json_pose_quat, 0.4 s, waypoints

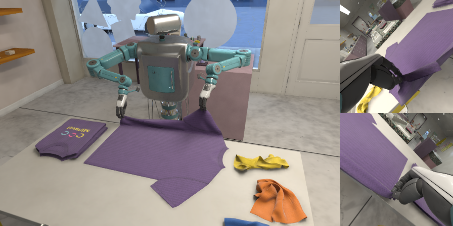R 486 -131 868, 0 1 -100, 100 1 0, 0, tips 9 45 121, 18 53 123, 4 59 125. L 448 378 975, 0 0 -100, -100 10 0, 0, tips 17 -46 122, 23 -58 126, 3 -50 123. Base. Camera 1656 627 1618, -82 -31 -48, -33 94 -4
{"right": {"position": [0.486, -0.131, 0.868], "rotation": [0.002, -0.704, -0.710, -0.002], "gripper": 0.000, "thumb": [0.009, 0.045, 0.121], "index": [0.018, 0.053, 0.123], "middle": [0.004, 0.059, 0.125]}, "left": {"position": [0.448, 0.378, 0.975], "rotation": [0.002, 0.672, -0.740, 0.000], "gripper": 0.000, "thumb": [0.017, -0.046, 0.122], "index": [0.023, -0.058, 0.126], "middle": [0.003, -0.050, 0.123]}, "base": [0.000, 0.000, 0.000]}

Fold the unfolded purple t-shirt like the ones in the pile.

{"right": {"position": [0.499, -0.133, 0.870], "thumb": [0.019, 0.070, 0.108], "index": [0.020, 0.037, 0.115], "middle": [0.005, 0.046, 0.120]}, "left": {"position": [0.492, 0.373, 0.985], "rotation": [-0.001, 0.687, -0.726, 0.000], "gripper": 0.001, "thumb": [0.019, -0.072, 0.107], "index": [0.019, -0.034, 0.115], "middle": [0.004, -0.044, 0.119]}}
